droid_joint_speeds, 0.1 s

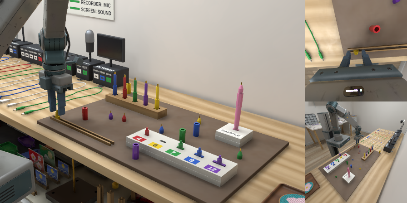R joints -127 -35 -112 131 -48 46 61, 425 18 851, -1 0 -100, -23 -97 0, 34. Torso joints 447. Camera -397 -722 1281, 84 41 -35, 45 -89 3

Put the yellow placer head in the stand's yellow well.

[0.00, -0.01, -0.03, 0.02, -0.03, -0.02, 0.02, 0.69, 0.000]
